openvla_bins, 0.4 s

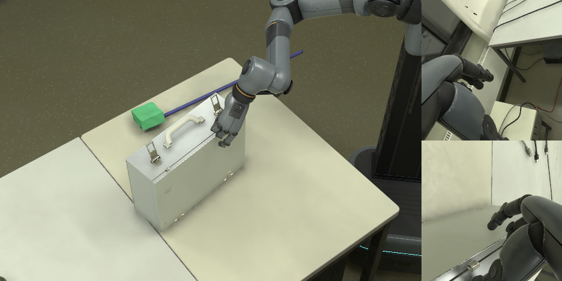R 33 -34 1985, -39 23 89, -28 89 -35, 46, tips 17 4 122, 27 89 124, 6 43 75, -13 40 66. L 582 55 1639, 2 65 76, 15 -76 64, 96, tips 17 13 122, 29 -106 123, 6 -107 125, -18 -107 121. Camera 1734, -2 -65 -76

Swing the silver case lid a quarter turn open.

142 139 120 143 116 138 121 128 128 128 128 128 128 128 128 128 128 128 128 128 128 128 128 128 128 255 128 128 128 128 128 128 128 128 128 128 128 128
